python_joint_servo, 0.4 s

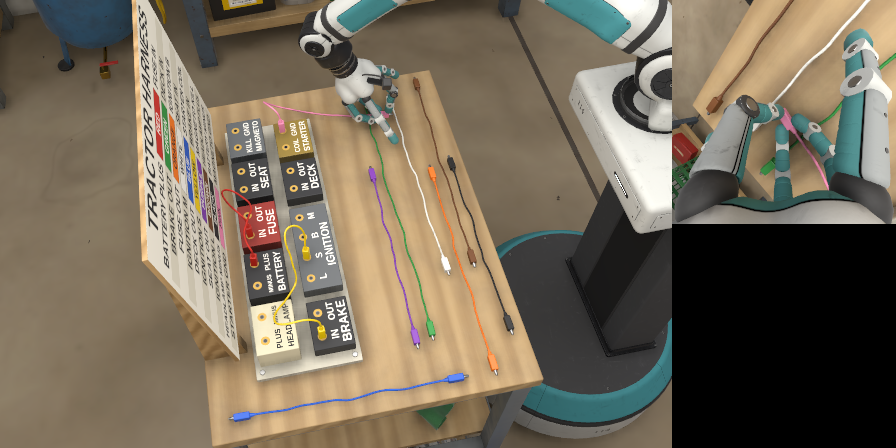R joints 29 57 78 -8 75 -11, 494 -275 19, -49 12 -87, 84 -20 -50, 16, tips 0 -13 143, 94 -31 143, 12 12 145, -13 13 145, -95 -31 143. Torso joints 745. Base. Camera 731 747 1171, -6 -55 -84, -98 18 -5
arm.servo_j([0.503, 0.991, 1.355, -0.133, 1.304, -0.197])
arm.gripper.move(0.016)
arm.move_thumb(0.000, -0.013, 0.143)
arm.move_index(0.094, -0.031, 0.143)
arm.move_middle(0.012, 0.012, 0.145)
arm.move_ring(-0.013, 0.013, 0.145)
arm.move_little(-0.095, -0.031, 0.143)
torso.move(0.745)
base.move(0.000, 0.000, 0.000)

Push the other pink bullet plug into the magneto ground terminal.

arm.servo_j([0.503, 0.992, 1.354, -0.133, 1.305, -0.197])
arm.gripper.move(0.024)
arm.move_thumb(0.000, -0.020, 0.146)
arm.move_index(0.109, -0.035, 0.133)
arm.move_middle(0.011, 0.018, 0.148)
arm.move_ring(-0.011, 0.017, 0.147)
arm.move_little(-0.113, -0.037, 0.129)
